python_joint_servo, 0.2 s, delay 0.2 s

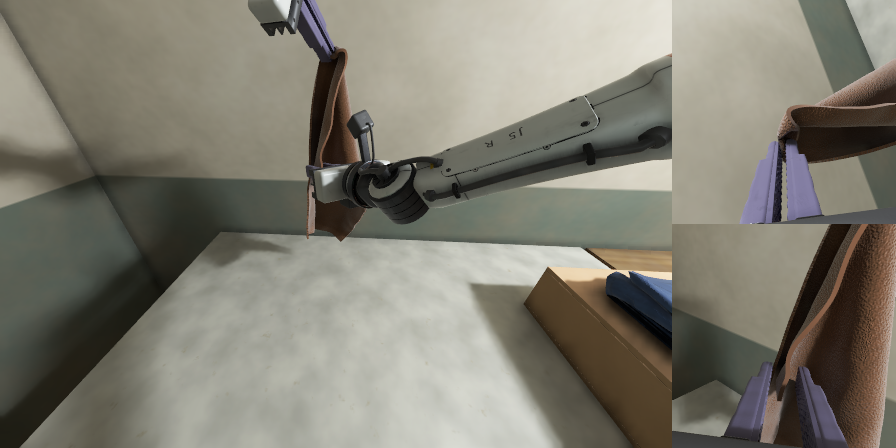R joints 132 8 -131 100 12 -35 -49, 634 95 1201, 83 54 -17, 55 -84 0, 27. L joints 136 17 -103 54 105 -60 -68, 688 81 1416, 82 -28 -50, -47 17 -87, 6. Torso joints 366. Base. Head 6 32. Camera 159 9 1357, 85 8 -52, 10 -100 0
right.servo_j([2.312, 0.148, -2.284, 1.740, 0.218, -0.604, -0.848])
right.gripper.move(0.027)
left.servo_j([2.369, 0.295, -1.800, 0.940, 1.825, -1.043, -1.189])
left.gripper.move(0.006)
torso.move(0.366)
base.move(0.000, 0.000, 0.000)
head.move(0.100, 0.550)

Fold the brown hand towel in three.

right.servo_j([2.312, 0.149, -2.284, 1.741, 0.217, -0.604, -0.848])
right.gripper.move(0.013)
left.servo_j([2.369, 0.296, -1.800, 0.941, 1.825, -1.042, -1.188])
left.gripper.move(0.007)
